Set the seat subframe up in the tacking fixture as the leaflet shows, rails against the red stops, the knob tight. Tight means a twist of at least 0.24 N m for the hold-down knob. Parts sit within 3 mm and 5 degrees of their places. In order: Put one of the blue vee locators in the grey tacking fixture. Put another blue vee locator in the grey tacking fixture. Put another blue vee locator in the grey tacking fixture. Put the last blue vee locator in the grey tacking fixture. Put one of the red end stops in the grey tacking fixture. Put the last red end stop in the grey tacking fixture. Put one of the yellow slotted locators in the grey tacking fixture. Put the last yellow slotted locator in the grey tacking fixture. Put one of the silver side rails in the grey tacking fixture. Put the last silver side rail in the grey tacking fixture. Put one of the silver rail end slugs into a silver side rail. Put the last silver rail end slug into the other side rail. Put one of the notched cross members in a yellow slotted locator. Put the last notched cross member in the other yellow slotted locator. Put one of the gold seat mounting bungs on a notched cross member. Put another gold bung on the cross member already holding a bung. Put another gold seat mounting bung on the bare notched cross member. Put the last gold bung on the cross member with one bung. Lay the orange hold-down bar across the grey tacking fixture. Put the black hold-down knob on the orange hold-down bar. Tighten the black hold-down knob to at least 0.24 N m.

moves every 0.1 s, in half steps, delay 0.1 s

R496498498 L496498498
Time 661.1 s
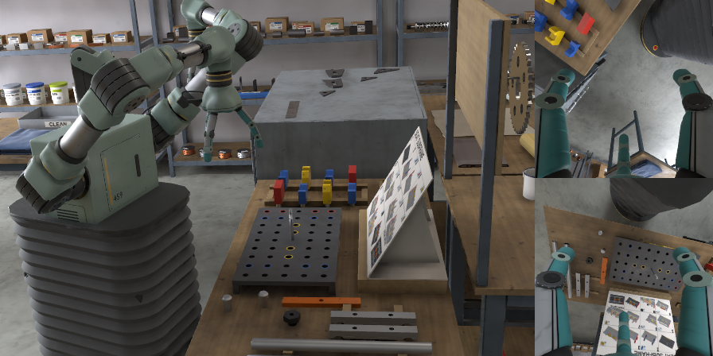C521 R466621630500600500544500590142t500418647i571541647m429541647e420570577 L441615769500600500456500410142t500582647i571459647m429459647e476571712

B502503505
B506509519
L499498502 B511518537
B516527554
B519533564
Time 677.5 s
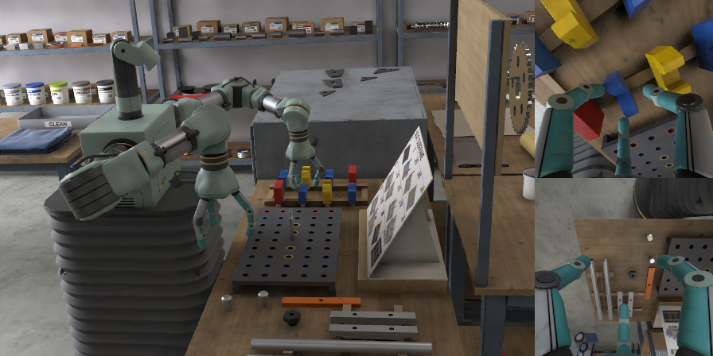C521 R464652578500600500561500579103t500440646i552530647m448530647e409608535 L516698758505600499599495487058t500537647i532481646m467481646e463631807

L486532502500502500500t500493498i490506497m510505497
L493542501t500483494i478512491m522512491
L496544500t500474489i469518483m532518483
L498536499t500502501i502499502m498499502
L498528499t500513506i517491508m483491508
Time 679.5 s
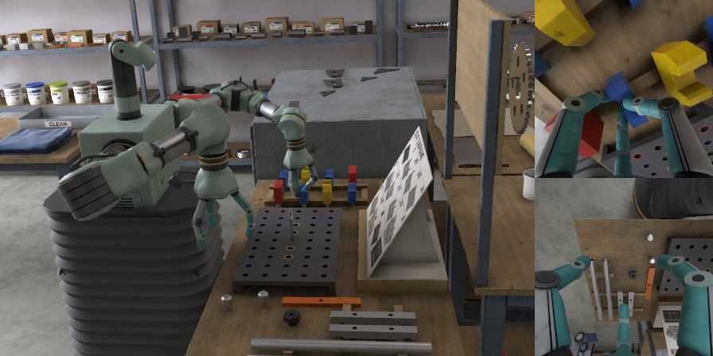C521 R463652577500600500561500579103t500440646i552530647m448530647e410608535 L515704758508600499599492485020t500507639i521487647m482487648e462634808

L490526502t500508507m507507498
Lm507507498
Lm507508498
Lt500507507m507508498
Lm508508498
Lt500506506m508509497
Lt500506506m509510497
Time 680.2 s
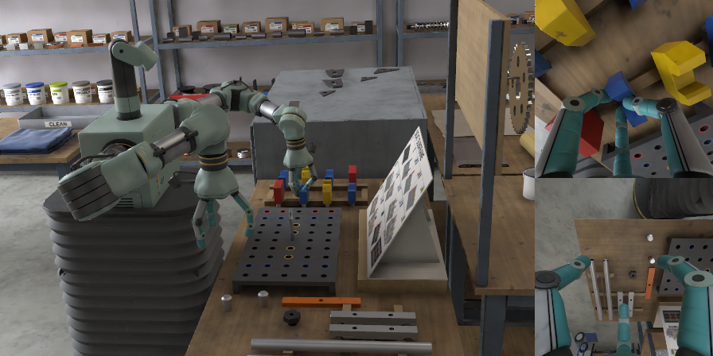C521 R463652577500600500561500579103t500440646i552530647m448530647e410608535 L515704758508600499599492485017t500507641i521487647m487488650e462634808

Lm509510497
Lt500505506
hold
Lt500504505
hold
Lt500504505
hold
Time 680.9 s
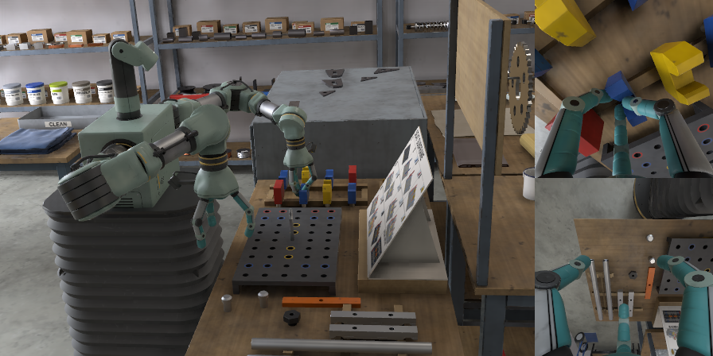C521 R463652577500600500561500579103t500440646i552530647m448530647e410608535 L515704757508600499599492485015t500506642i521487647m490487651e462633808

Lt500504505
Lt500503504
hold
Lt500503504i500502500
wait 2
Lt500505504
Lt500498500i487509494m519519487
Lt500489494i475516485m531526475
Lt500482488i468521476m537530463
Li476518481m528526469
L495518502t500488493i477515483m526524471
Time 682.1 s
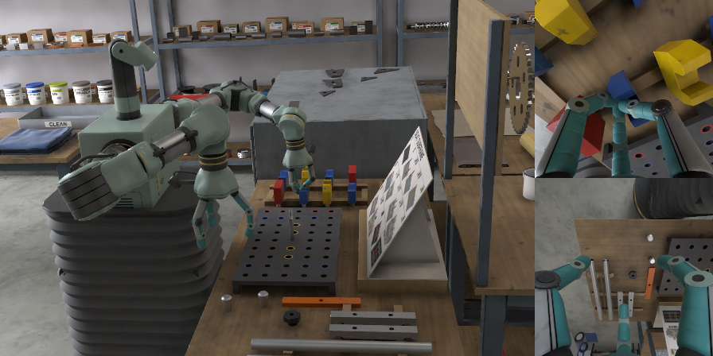C521 R463652577500600500561500579103t500440646i552530647m448530647e410608535 L514704758507600499599493486000t500500638i512491642m502492645e462634808

L496506503
L495482496500502504500
L496452485499506502500
L499430455500516500500
L501418419500530500500t500509507i507493505m495505502
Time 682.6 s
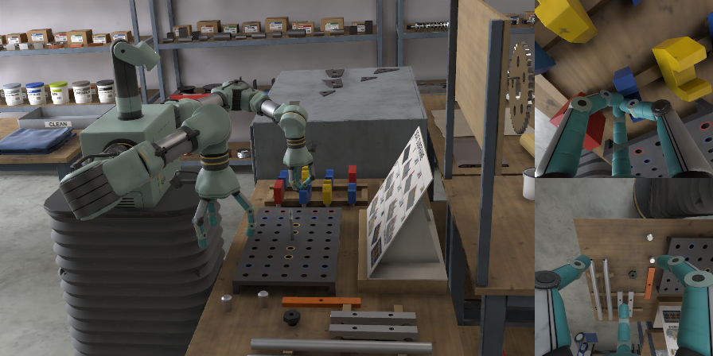C521 R464652578500600500561500579103t500440646i552530647m448530647e409608535 L514701757505600499599495484000t500501640i511498641m503493645e462633807

L499426386500542500500t500507507e574462442
L501442387500542500500t500505505e572464441
L500466425t500499502
Lt500497498i496502499m504506496
Lt500486492i482510491m517513486
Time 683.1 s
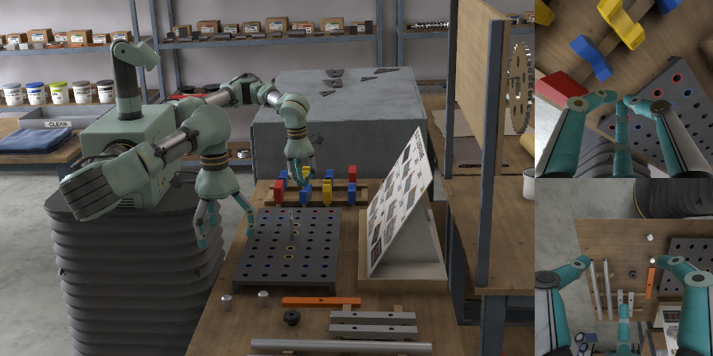C521 R464652577500600500561500579103t500440646i552530647m448530647e409608535 L515689738505600498592495462006t500508647i517490646m497495648e473626799

Lt500496500i497501501m499503500
L497498501i500500502m497503500
Lt500499500i499499502m498502500
Li497501501m499503499 B499498500
Li496502500 B497490499
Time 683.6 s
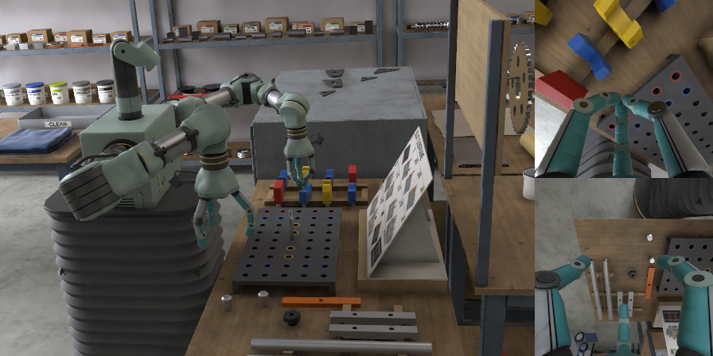C521 R464652578500600500561500579103t500440646i552530647m448530647e409608535 L514689738505600498592494461002t500507647i512493646m497494647e474626798

Li495503500 B494481498
L495494496i495503499 B493477498
Li494503499 B495483499
Li497501498m502504498
Lt500496498i494503497m505505497
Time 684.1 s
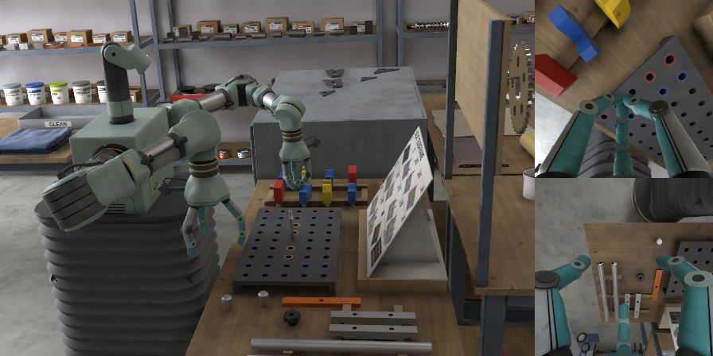C521 R459653568500600501562499579103t500440646i552530647m448530647e405608528 L510688728505600498592494461000t500507647i508496648m495495648e471626791

hold
hold
Lm505505497
hold
hold
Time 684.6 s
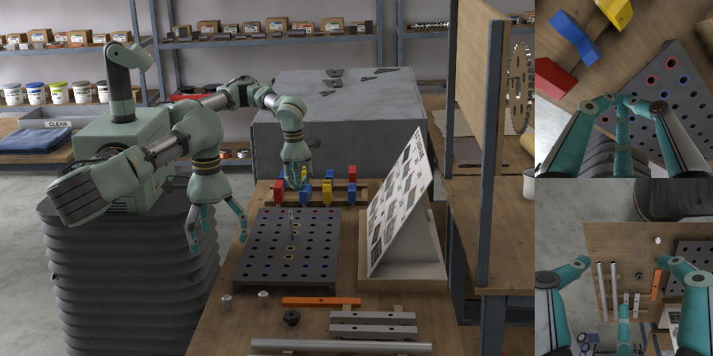C521 R460652570500600500562500579103t500440646i552530647m448530647e405608528 L511689730505600498592494461000t500507647i508496647m496495647e471626791

Li495502497
hold
Lm505504497
hold
hold
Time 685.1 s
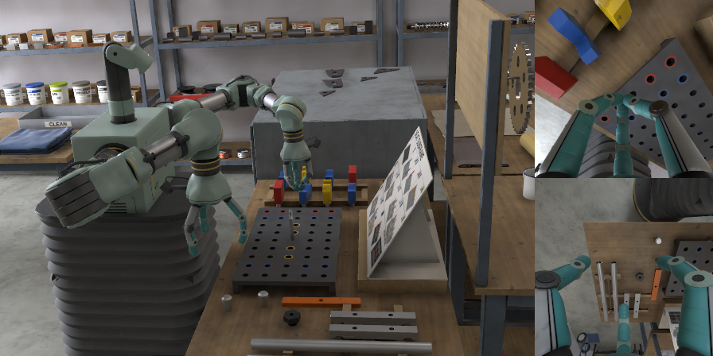C521 R460652570500600500562500579103t500440646i552530647m448530647e405608528 L511689730505600498592495461000t500507647i508496647m496495647e471626791

L498486499
L497472501t500502499i500500499m499501498
L499442502t500518501i513492501m485492501
L497418501t500531500i525485500m475487500
L498400499t500524500i525485500m471484500
L498396499t500518499
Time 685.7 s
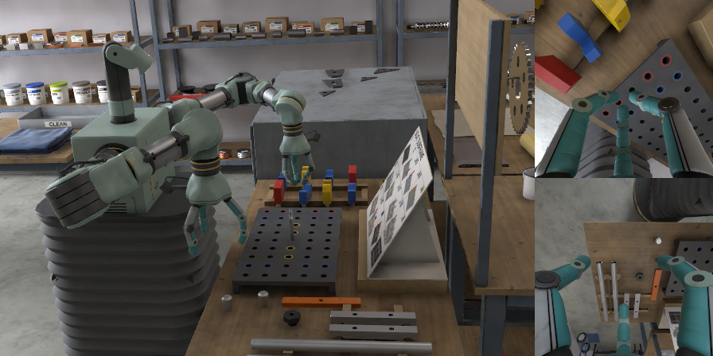C521 R460652570500600500562500579103t500440646i552530647m448530647e405608528 L511684730505600498592495461016t500518647i514492647m489492647e470623791

L498404499m489494499
L497422501
L497452501t500501500m499500500
L499480502
L500498500
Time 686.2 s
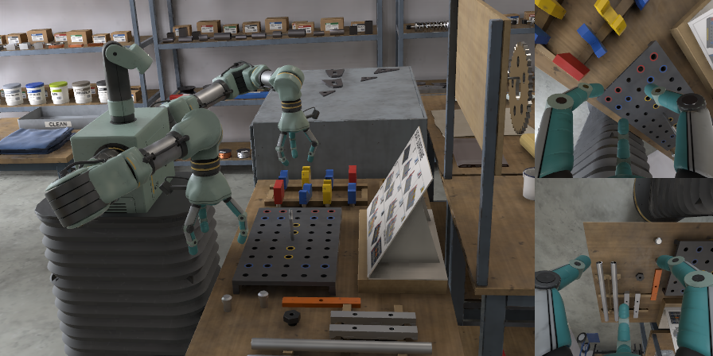C521 R460652570500600500562500579103t500440646i552530647m448530647e405608528 L511665730505600498592494461067t500542647i536480647m464479647e469614790

hold
hold
L497498501
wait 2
L497498501
L499498502500496500500
L498498504500490500500
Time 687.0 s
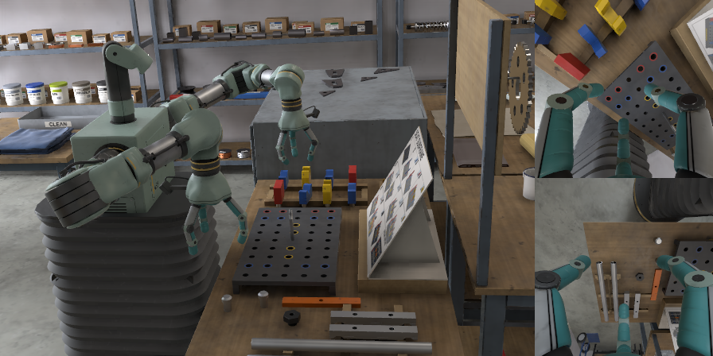C521 R460652570500600500562500579103t500440646i552530647m448530647e405608528 L511665730505600498592495461067t500541647i536480647m464479647e470614789

L502498505500482500500
L503500508499472502500
L504500511499464502500
L505500513497454501500
L507500514497446501500
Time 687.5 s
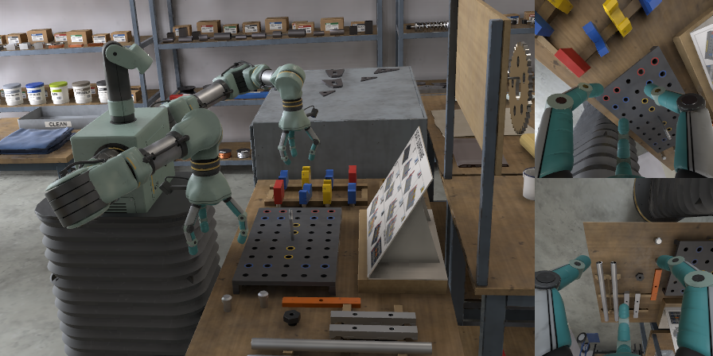C521 R460652570500600500562500579103t500440646i552530647m448530647e405608528 L512665731505600498595495471067t500541647i536480647m464479647e470615790

L507500517497438501500
L507500519499430502500
L508500521499422502500
L509500522498416504500e499504502
L510502525498410504500
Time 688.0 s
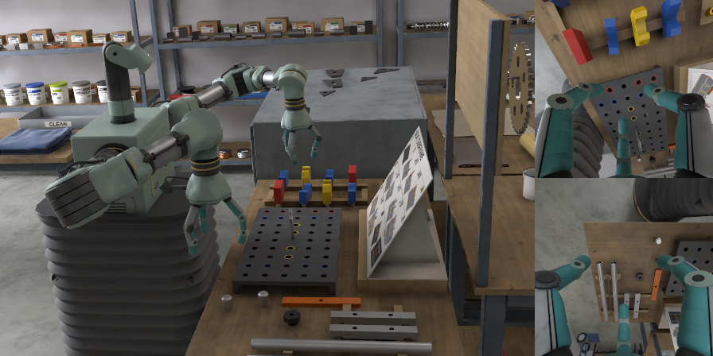C521 R460652570500600500562500579103t500440646i552530647m448530647e405608528 L514665734504600499599496517067t500541647i536480647m464479647e469617791

L509502527498406504500
L509502528499402502500
L509502528501398503500
L509504528501396503500
L510504529501394503500
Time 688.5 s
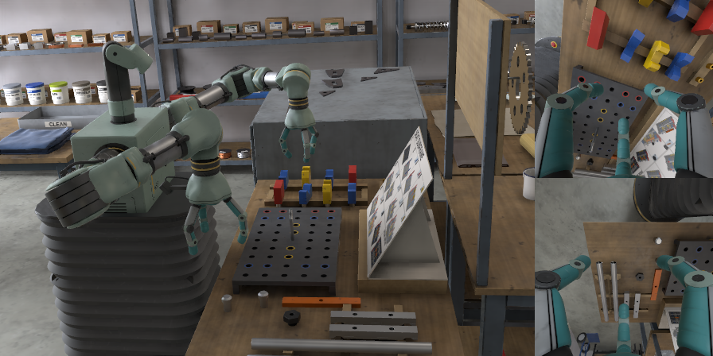C521 R460652570500600500562500579103t500440646i552530647m448530647e405608528 L516666739503600500568499574067t500541647i536480647m464479647e468619792

L508504530501394503500e499506502
L507504532501394503500
L505504531501394503500
L505504531501396503500
L504504529501400503500
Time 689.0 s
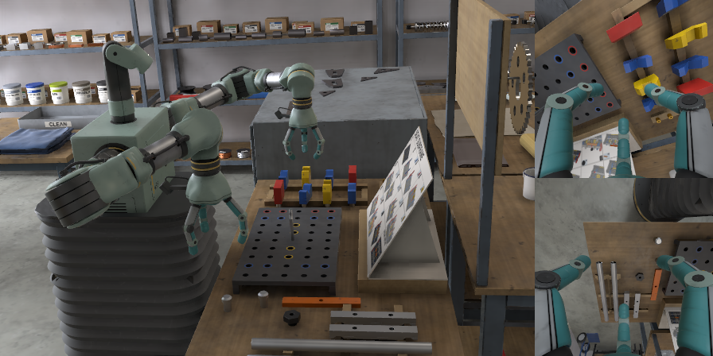C521 R460652570500600500562500579103t500440646i552530647m448530647e405608528 L518668746500600501500499600067t500541647i536480647m464479647e467620793

L504504529504404502500
L503504526504408502500
L501502525504414502500e500502500
L500502524504422502500
L500502522504428502500
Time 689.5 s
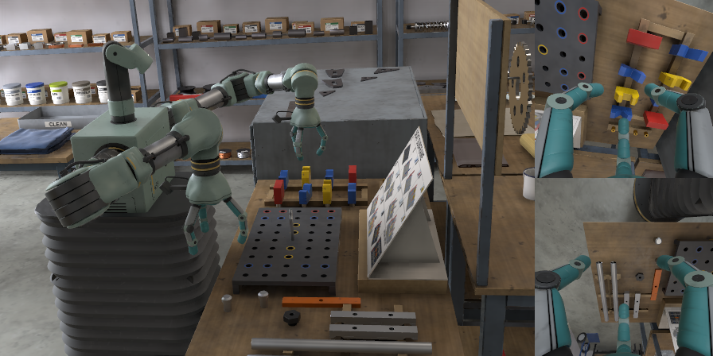C521 R460652570500600500562500579103t500440646i552530647m448530647e405608528 L519669751497600501438497578067t500541647i536480647m464479647e467623794

L499502520504436502500
L499502517502444501500
L499500515502454501500
L498500513502462501500
L498500508502472501500
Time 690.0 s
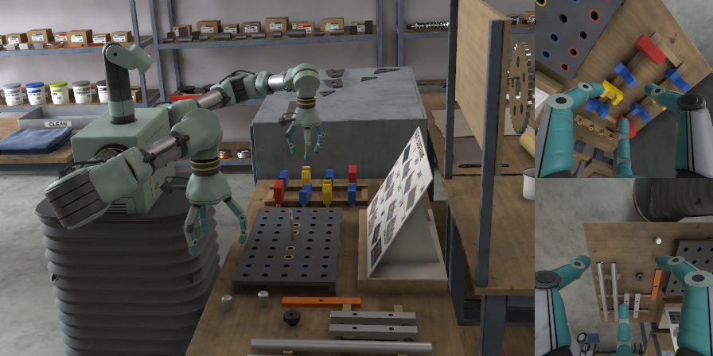C521 R460652570500600500562500579103t500440646i552530647m448530647e405608528 L519670755496600502410495544067t500541647i536480647m464479647e466624795

L498500504500482500500
L499498502500490500500
hold
hold
hold
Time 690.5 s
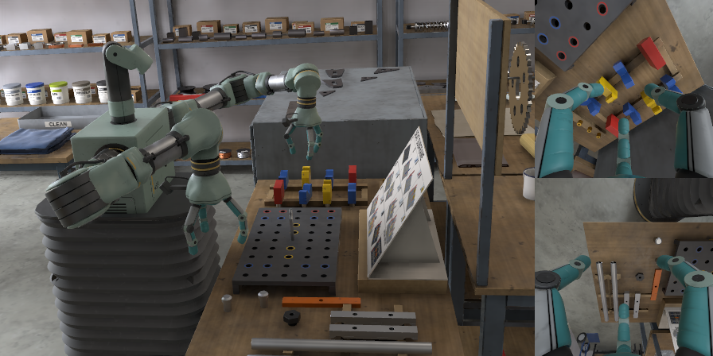C521 R460652570500600500562500579103t500440646i552530647m448530647e405608528 L519670756495600501405495531067t500541647i536480647m464479647e465625795

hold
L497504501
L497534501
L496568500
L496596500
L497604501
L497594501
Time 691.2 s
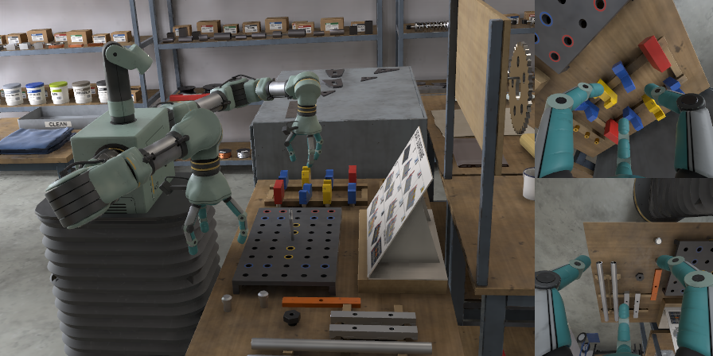C521 R460652570500600500562500579103t500440646i552530647m448530647e405608528 L519678756495600502405494531067t500541647i536480647m464479647e465629795

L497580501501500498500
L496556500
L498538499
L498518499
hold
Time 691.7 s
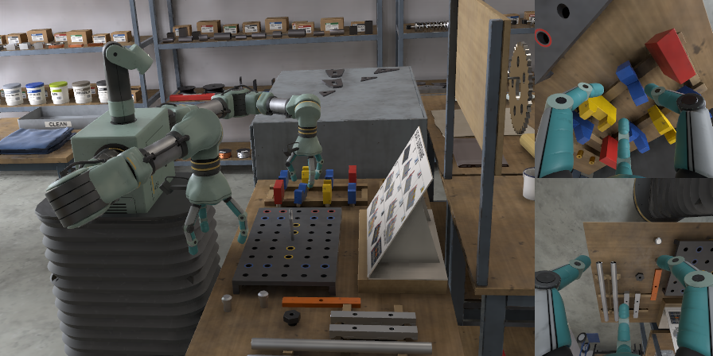C521 R460652570500600500562500579103t500440646i552530647m448530647e405608528 L519694756495600502405495531067t500541647i536480647m464479647e464636796

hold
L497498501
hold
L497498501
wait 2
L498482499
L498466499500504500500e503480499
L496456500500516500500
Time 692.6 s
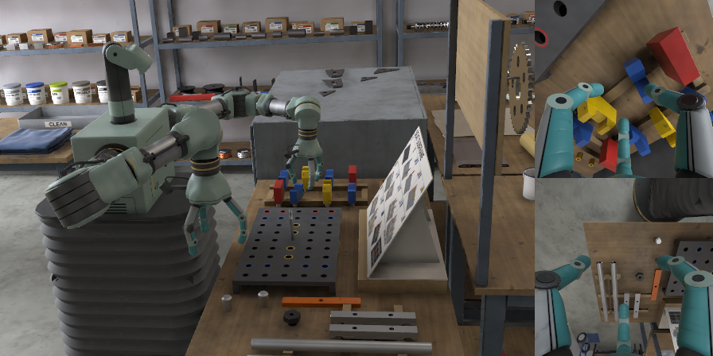C521 R460652570500600500562500579103t500440646i552530647m448530647e405608528 L519695756495600502405495531067t500541647i536480647m464479647e464637796

L495456502500530500500
L493470501500542500500
L493484501500548500500
L493494501500550500500
L492498503500552500500
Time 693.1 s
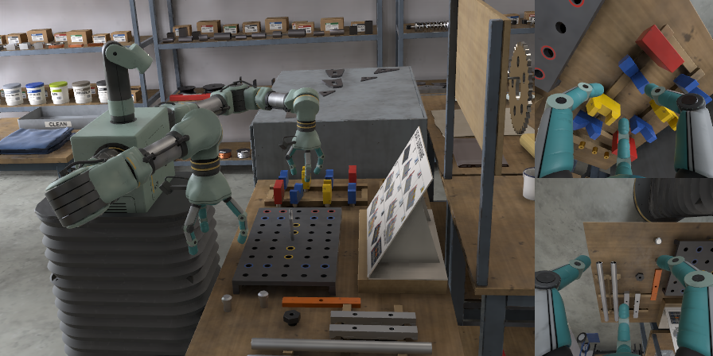C521 R460652570500600500562500579103t500440646i552530647m448530647e405608528 L519689756496600503411495546067t500541647i536480647m464479647e464632796

L492500503500552500500
L492500503500552500500
L491500500500552500500
L493500501500552500500
L493500501500552500500
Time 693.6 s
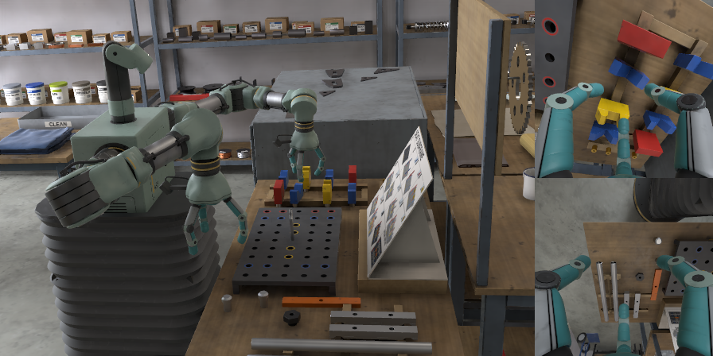C521 R460652570500600500562500579103t500440646i552530647m448530647e405608528 L517689757497600504436495577067t500541647i536480647m464479647e463631797

L492500503500552500500
L490500502500552500500
L490500502500552500500
L492500503500552500500
L493500501500552500500
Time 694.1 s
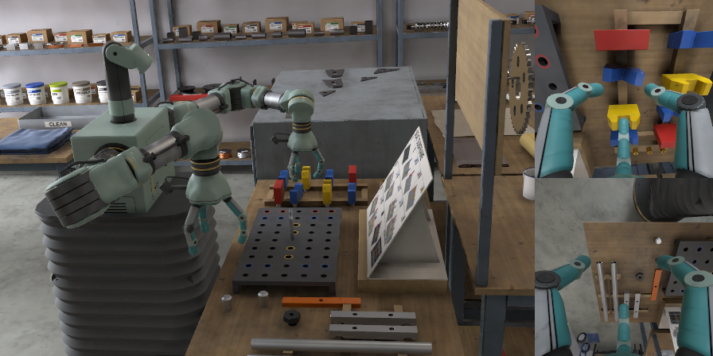C521 R460652570500600500562500579103t500440646i552530647m448530647e405608528 L516689757499600505468495595067t500541647i536480647m464479647e462631798

L493500501500552500500
L490500502500552500500
L492500503500552500500
L492500503500552500500
L492500503500552500500
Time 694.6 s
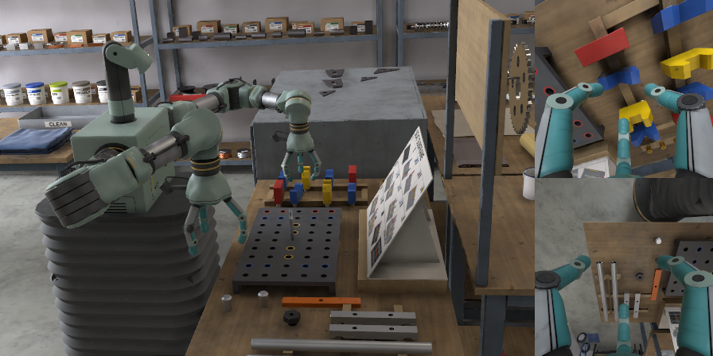C521 R460652570500600500562500579103t500440646i552530647m448530647e405608528 L515690758501600506504494600067t500541647i536480647m464479647e460630799

L490500502499552502500
L490500502499552502500
L493500501498552499500e495492502
L493500501498552499500
L493500501498552499500
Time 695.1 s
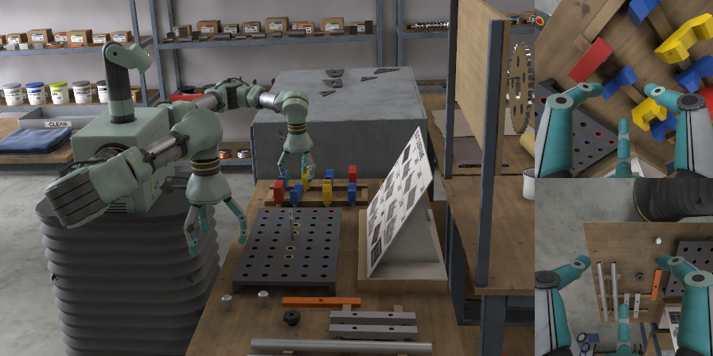C521 R460652570500600500562500579103t500440646i552530647m448530647e405608528 L514690758502600505540495592067t500541647i536480647m464479647e458630800

L490498502500552500500
L492500503500552500500
L492500503500552500500
L492500503500552500500
L492500503500550500500
